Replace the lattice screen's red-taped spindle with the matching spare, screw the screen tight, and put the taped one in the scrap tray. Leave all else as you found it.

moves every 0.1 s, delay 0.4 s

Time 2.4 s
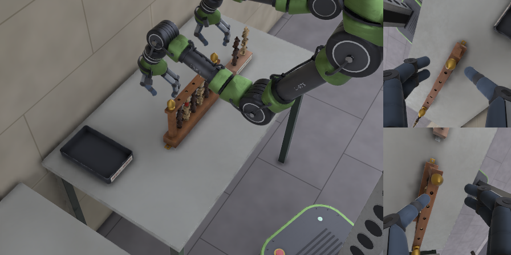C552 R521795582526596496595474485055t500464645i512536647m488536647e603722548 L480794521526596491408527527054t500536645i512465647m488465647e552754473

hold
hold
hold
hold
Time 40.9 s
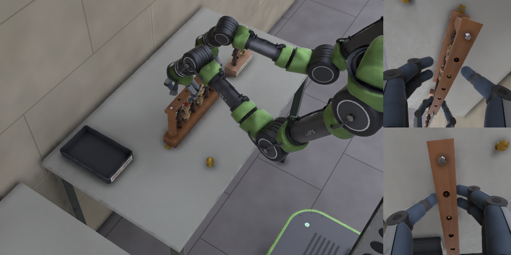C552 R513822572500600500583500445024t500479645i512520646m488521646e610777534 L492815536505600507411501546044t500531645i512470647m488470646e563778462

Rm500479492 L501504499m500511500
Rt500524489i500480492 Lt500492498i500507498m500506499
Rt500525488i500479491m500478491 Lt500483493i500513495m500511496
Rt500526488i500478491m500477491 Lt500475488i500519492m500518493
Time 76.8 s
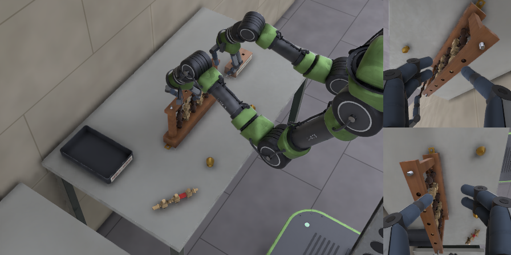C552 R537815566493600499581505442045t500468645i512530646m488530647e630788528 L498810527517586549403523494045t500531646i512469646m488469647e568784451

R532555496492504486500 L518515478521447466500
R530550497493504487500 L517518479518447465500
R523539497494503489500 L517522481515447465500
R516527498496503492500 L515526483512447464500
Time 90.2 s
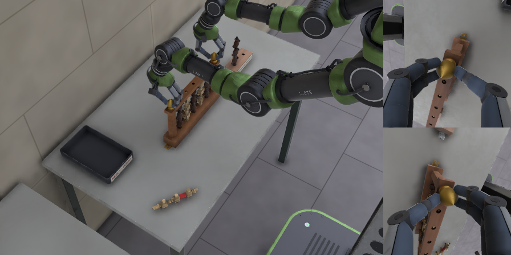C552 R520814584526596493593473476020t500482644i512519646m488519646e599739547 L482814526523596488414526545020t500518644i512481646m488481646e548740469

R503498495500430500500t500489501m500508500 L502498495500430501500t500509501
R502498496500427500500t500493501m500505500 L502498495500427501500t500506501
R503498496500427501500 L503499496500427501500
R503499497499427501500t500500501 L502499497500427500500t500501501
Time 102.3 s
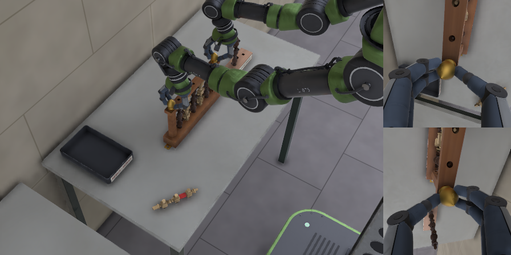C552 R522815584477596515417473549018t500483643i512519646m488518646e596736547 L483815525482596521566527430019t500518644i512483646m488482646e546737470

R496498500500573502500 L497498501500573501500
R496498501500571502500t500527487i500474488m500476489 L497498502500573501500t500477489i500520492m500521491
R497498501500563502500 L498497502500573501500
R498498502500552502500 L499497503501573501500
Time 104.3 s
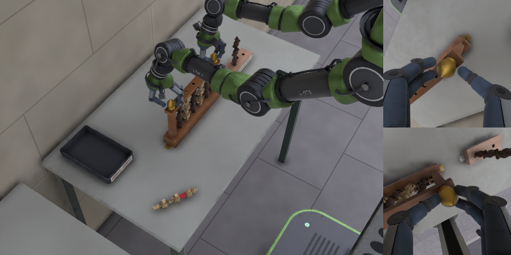C552 R520815583520596517574473562019t500482643i512519646m488517645e598739547 L482814526526596508407527474038t500527645i512472646m488472647e548740469

L504499498500433500500
L505499498500433500500
L504499499500432500500
L504499499500432499500
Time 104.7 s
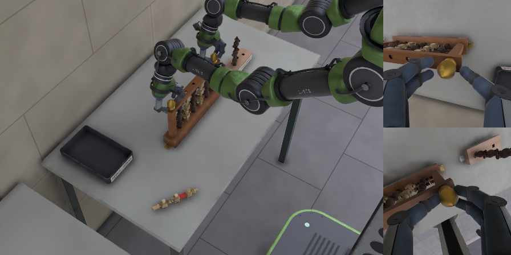C552 R520815583520596517574473562019t500482643i512519646m488517645e598739547 L482815525512596524457527414041t500529645i512471646m488471646e547738470

Ri500474488m500476489 L504499500500432499500
L504499500500432499500
L503498501500432500500
L502498501500434500500t500497500i500504500m500504500
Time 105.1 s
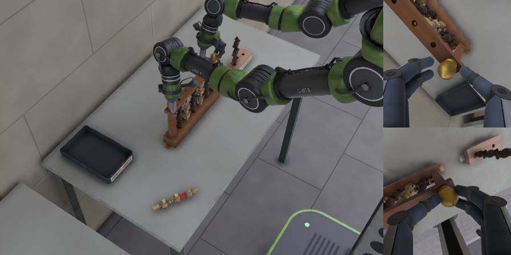C552 R520815583520596517574473562019t500483643i512519646m488517645e598739547 L483815525488596525542528414041t500529645i512471646m488471646e546737471

L502499501500441499500t500489500i500512500m500512500
L502499501500452499500t500489500
L502499500500469499500t500497500i500502500m500502500
Lt500488495i500509497m500509497
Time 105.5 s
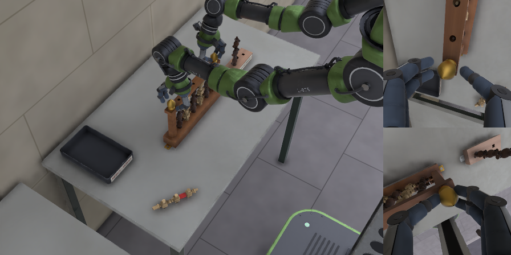C552 R520815583520596517574473562019t500482643i512519646m488517646e598739547 L483815526474596511589528463041t500529645i512471646m488471646e546737470

Lt500478489i500516493m500518492
Lt500471484i500523490m500524489
Lt500472485i500523490m500524490
Lt500472485i500523490m500525489
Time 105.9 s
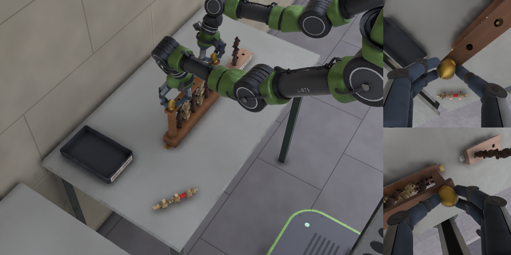C552 R520815583520596517574473562019t500482643i512519646m488517646e598739547 L484815526474596496595526514025t500521645i512480646m488479647e546737470

hold
L501496499i500523490
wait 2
L501496499
hold
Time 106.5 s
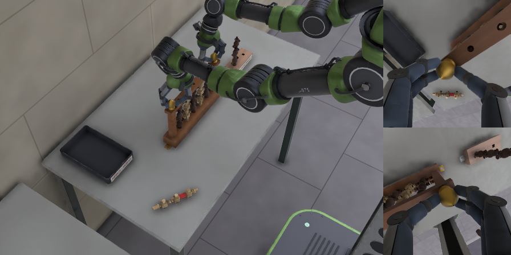C552 R520815583521596517574473562019t500482643i512519646m488517646e599739547 L484815526474597496595526515019t500518643i512482645m488482645e546737470

Rt500526488i500474487
hold
R500498501500508500500 L501496498500508501500
R500498501500522500500 L501496498500522501500
R500498502501540500500 L500496497500539501500
R500498503501556500500 L500496496500555501500
R500498503501561500500 L499496496500565501500
R500498503501556500500 L499496495500570500500
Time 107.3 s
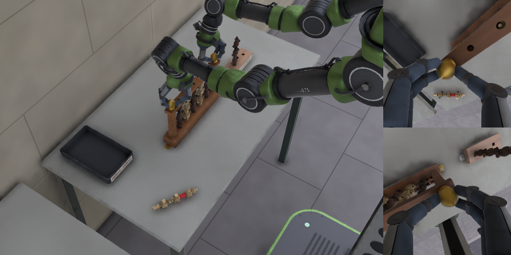C552 R520815584522596514579474555019t500482644i512518646m488517646e599739547 L484815526474596498596526506019t500518643i512482645m488482645e546738470

R501498502501542500500 L498496496499567500500
R501498501501523500500 L498496497499558500500
L499496497499543501500
Rt500525489 L500496498500525501500
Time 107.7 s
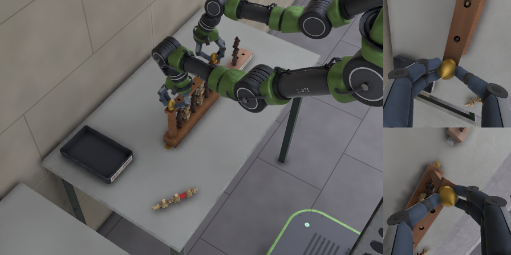C552 R520815584527596498596473493019t500482644i512518646m488517646e599739546 L483815525479596517577527442019t500518643i512483645m488483645e546737470

Lt500472486i500524489m500522490
R501498500500500500500
hold
hold
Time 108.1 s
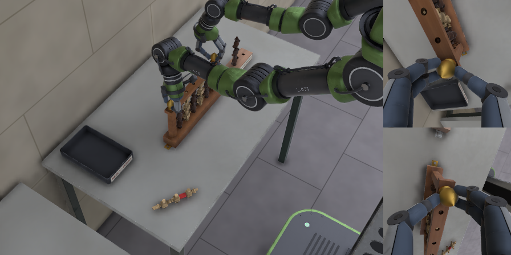C552 R520815584526596493593473474019t500482644i512518646m488517646e599740546 L483815525491596525535526410018t500518643i512482646m488483645e546737471

Rt500513495i500486495m500488495
R501498500500498500500t500499500i500499500m500499500
R501498499500486500500t500498500i500501500m500501500
R501498498500470499500t500497500i500502500m500502500
R502498497500451499500t500497500i500503499m500503499
R503498497500438500500t500493501i500506500m500507500
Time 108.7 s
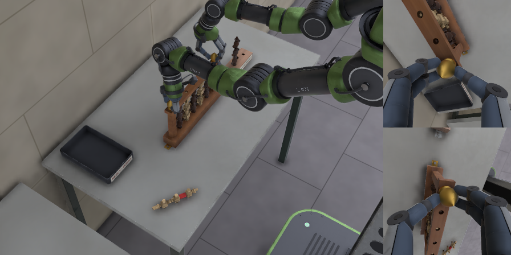C552 R520815584525596493593474474020t500482644i512520646m488519646e599740546 L483815525492596525533526409018t500518643i512482646m488483645e546737471

R503498496500431501500t500492501i500506500m500508500
R503499496499429501500
R503499496499428500500m500503501 Li500525488
R503499496499430500500t500503501i500497501m500496501
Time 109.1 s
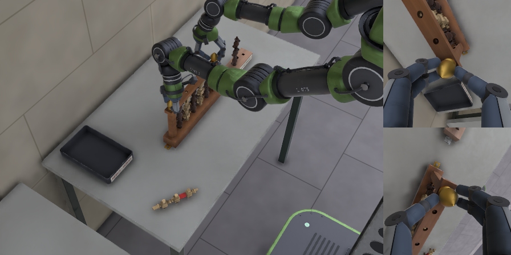C552 R520815584527596506594472521029t500477644i512523646m488523646e599739547 L483815525492596525533526409018t500518643i512482646m488483645e546737471

R504499497499438500500t500511501i500489501m500489501
R504498497499449500500i500489500m500488500
R504498498499468500500t500508498i500493498m500493498
Rt500518492i500486495m500485495
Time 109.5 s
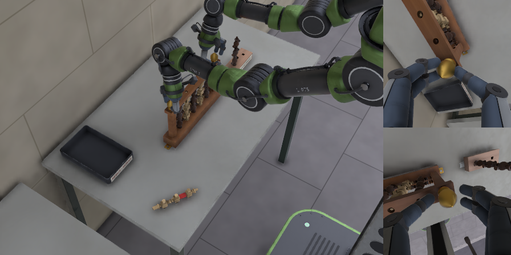C552 R520815584513596524545473585039t500472645i512527646m488528647e598738547 L483815525492596525533526409018t500518643i512482646m488483645e546737471

R502498499500495500500i500487495m500486494
Rt500520491i500484494m500483493
Rt500523489i500482493m500480492
R502497499500503500500t500524488i500481492
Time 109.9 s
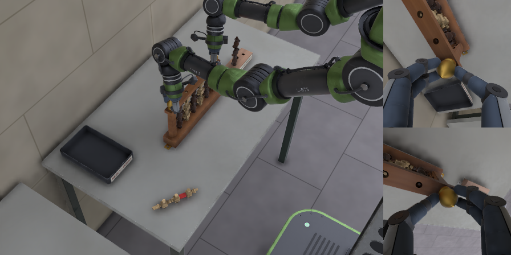C552 R521815583501596526502474596021t500481645i512519646m488519646e597737548 L483815525492596525533526409018t500518643i512482646m488483645e546737471

R501497500500516500500t500522490i500482493
R500497500501531500500t500516493i500486495m500485494 Lt500473487i500526487
R500497501501549500500
R499497501501560501500t500520492i500485495m500483494
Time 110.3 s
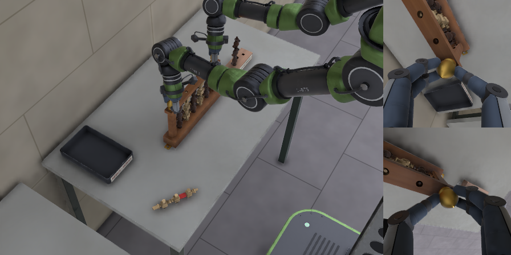C552 R521815583501596526502474596019t500482644i512518646m488519646e597737548 L483815525492596525533526409018t500518643i512482646m488483645e546737471

R499497501500559501500t500518493i500487495m500485495
R500497500500550501500t500521491i500484494m500482493
R500497500500532501500t500518493i500487495m500484494
hold
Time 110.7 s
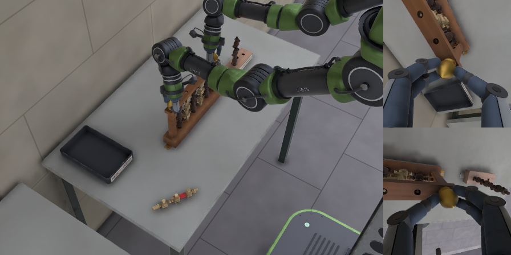C552 R520815584514596523548473584020t500481644i512517646m488518646e598738547 L483815525492596525533526409018t500518643i512482646m488483645e546737471

Rt500520491i500485494m500483493
R501497498501501500500t500522490i500483493m500480492
Rt500524488i500481492m500479491
Rt500524489
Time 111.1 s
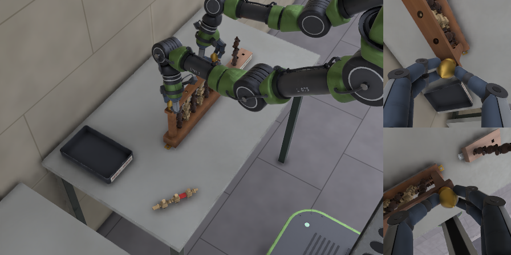C552 R520815584522596514580474554020t500481644i512517646m488519646e598739547 L483815525492596525533526409018t500518643i512482646m488483645e546737471

R501497499500502500500
R501497499500511500500m500478491
R501497500500521500500
R501497500500528500500
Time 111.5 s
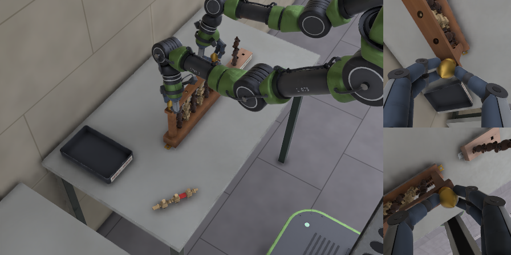C552 R520815584523596515581473553019t500482644i512517646m488519646e598739547 L483815525492596525533526409018t500518643i512482646m488483645e546737471

R501497500501529500500
R501497499501521501500
R501497499
hold
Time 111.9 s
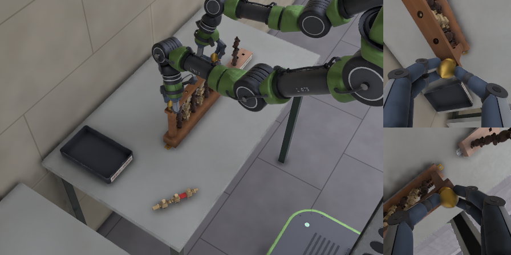C552 R520815584525596509589473536019t500482644i512517646m488519646e598739547 L483815525492596525533526409018t500518643i512482646m488483645e546737471

hold
hold
R501497499500512500500 L501497499500509501500
R501497500500524500500t500522490 L500497499500517501500
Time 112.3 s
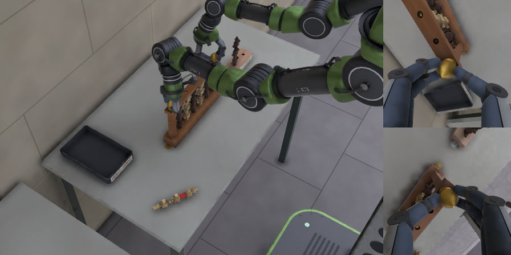C552 R520815584526596505595474519019t500482644i512517646m488519646e599740547 L483815525492596525533526409018t500518643i512482646m488483645e546737471

R501497500500532500500 L500497499501523501500
R501497500500533500500 L500497498501523501500t500473488i500527486
R501497499501524500500 L500497498501517501500
R501498498t500521491i500483493m500476490
hold
